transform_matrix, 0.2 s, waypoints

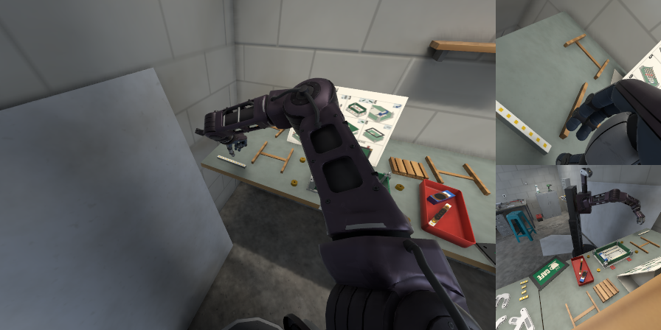R 622 -247 939, 5 -7 -100, 57 -82 8, 22, tips 12 22 105, 20 57 105, 5 56 105, -8 34 55, -18 33 49. Base. Head -28 42. Camera 126 -41 1350, 66 -34 -67, -47 -89 0
matrix: 0.819 0.572 0.045 0.622 0.574 -0.816 -0.070 -0.247 -0.003 0.083 -0.997 0.939; gripper: 0.022; thumb: 0.012 0.022 0.105; index: 0.020 0.057 0.105; middle: 0.005 0.056 0.105; ring: -0.008 0.034 0.055; little: -0.018 0.033 0.049
base: 0.000 0.000 0.000
head: -0.484 0.732

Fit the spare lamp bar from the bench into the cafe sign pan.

matrix: 0.819 0.572 0.045 0.628 0.574 -0.816 -0.070 -0.247 -0.003 0.084 -0.996 0.934; thumb: 0.012 0.021 0.105; middle: 0.005 0.057 0.105; ring: -0.009 0.034 0.055; little: -0.019 0.033 0.049
